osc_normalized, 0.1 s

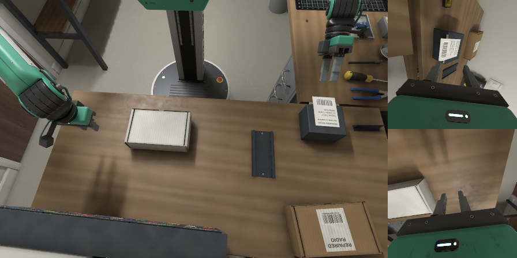R 613 -223 124, -9 0 -100, 0 -100 0, 30. L 390 547 149, 80 -1 -60, 60 0 80, 56. Base. Camera 857 179 752, -38 -9 -92, -10 99 -5

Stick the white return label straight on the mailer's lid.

[0.000, 0.000, 0.000, 0.000, 0.000, 0.000, 0.46, -0.020, 0.017, 0.003, 0.000, 0.000, 0.000, -0.01, 0.000, 0.000, 0.000]
